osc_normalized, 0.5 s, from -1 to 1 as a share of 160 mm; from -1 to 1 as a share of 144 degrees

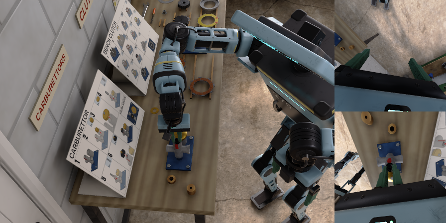R 522 -167 142, 0 0 -100, 82 -57 0, 13. L 415 271 334, 0 0 -100, 0 100 0, 110. Base. Camera 877 548 1286, -27 -57 -77, -83 54 -11

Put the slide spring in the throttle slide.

[0.000, 0.000, -0.027, 0.000, 0.000, 0.000, 1.00, 0.000, 0.000, 0.000, 0.000, 0.000, 0.000, -1.00, 0.000, 0.000, 0.000]
